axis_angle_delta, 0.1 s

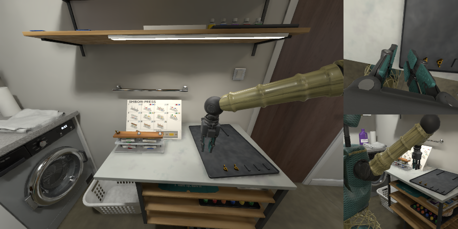R 578 -285 126, 1 2 -100, -30 -95 -2, 27. Base. Camera 141 -17 539, 89 -16 -43, -18 -98 0

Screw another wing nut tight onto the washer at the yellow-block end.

position: -2.6 -5.9 -1.3; rotation: -0.04 0.01 1.00 11.9
